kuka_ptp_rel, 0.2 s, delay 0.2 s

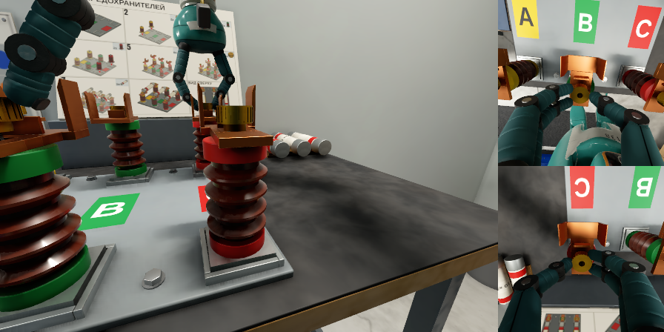R joints 118 56 -72 82 -81 98 151, 572 -150 149, 0 -1 -100, 12 99 -1, 20, tips 0 -20 145, 12 17 146, -12 18 146. L joints 132 53 -77 123 -67 86 0, 349 37 156, -1 1 -100, -14 -99 -1, 22, tips 0 20 145, 12 -19 146, -12 -19 146. Torso joints 391. Base. Camera 179 -43 141, 85 -44 -29, -46 -89 0

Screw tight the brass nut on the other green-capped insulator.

R: PTP_REL {A1 1.34, A2 -0.18, A3 0.99, A4 -1.24, A5 0.55, A6 1.95, A7 -9.05}
R: GRIP(27.7)
R: SET_thumb({thumb_x 0.0, thumb_y -1.0, thumb_z 0.1})
R: SET_index({index_x 0.0, index_y 1.5, index_z 0.1})
R: SET_middle({middle_x 0.0, middle_y 1.1, middle_z 0.0})
L: GRIP(26.4)
L: SET_index({index_x 0.0, index_y -1.1, index_z 0.0})
L: SET_middle({middle_x 0.0, middle_y -1.5, middle_z 0.0})
